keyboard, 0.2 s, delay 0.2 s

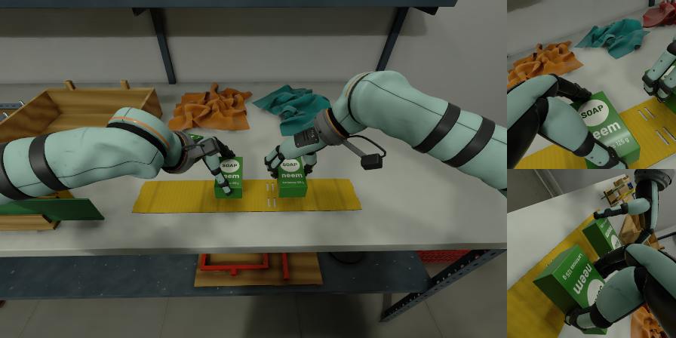R 73 339 332, -4 98 19, -100 -3 -2, 47, tips 13 8 104, 18 67 105, 4 67 105. L -49 329 326, 51 86 1, 3 -1 -100, 81, tips 13 11 103, 18 -88 105, 3 -86 106. Base. Head 0 26. Camera 403, 0 70 71, 100 0 0

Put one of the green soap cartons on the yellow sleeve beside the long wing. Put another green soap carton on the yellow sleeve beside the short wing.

R> f4 x15 L> f4 x10
